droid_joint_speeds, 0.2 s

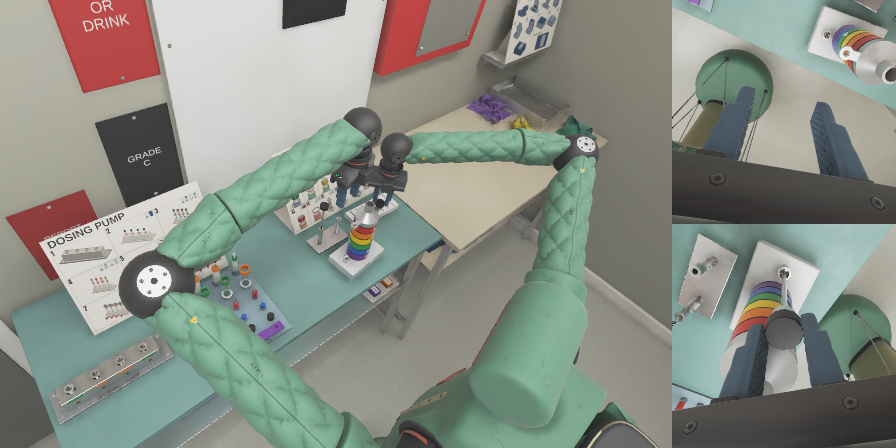R joints 128 59 -120 119 -73 84 100, 658 -316 249, 0 0 -100, -73 -68 0, 28. L joints 113 20 -81 104 115 -100 99, 610 -100 428, 0 0 -100, 19 -98 0, 46. Torso joints 630. Base. Camera 130 460 1152, 44 -49 -75, -64 -76 12

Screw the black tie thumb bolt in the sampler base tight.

[0.12, -0.04, -0.15, 0.00, 0.04, -0.07, 2.06, 0.83, 0.00, 0.00, 0.00, 0.00, 0.00, 0.00, 0.00, 0.58, -0.001, 0.000, 0.000, 0.00]
